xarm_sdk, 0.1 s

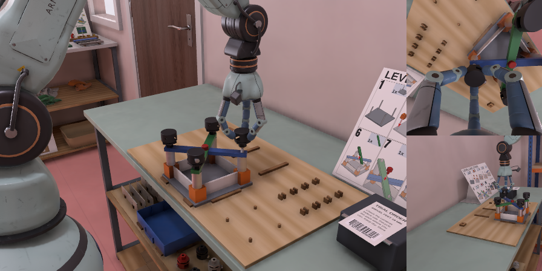R 426 -125 154, 0 0 -100, 8 100 0, 35, tips 0 -24 146, 22 13 146, -24 13 146. Base. Camera -223 -582 517, 67 60 -42, 66 -75 -3
arm.set_servo_cartesian([426.4, -125.3, 154.0, -179.9, 0.0, 175.7])
arm.set_gripper_position(208)
arm.move_thumb(0.0, -23.8, 146.2)
arm.move_index(21.9, 12.6, 145.9)
arm.move_middle(-23.6, 13.5, 146.1)
base.move(0.0, 0.0, 0.0)

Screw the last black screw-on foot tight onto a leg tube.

arm.set_servo_cartesian([424.3, -126.0, 152.0, -179.9, 0.0, 175.6])
arm.set_gripper_position(120)
arm.move_thumb(0.0, -16.0, 143.0)
arm.move_index(12.0, 6.8, 141.7)
arm.move_middle(-14.3, 6.9, 142.1)
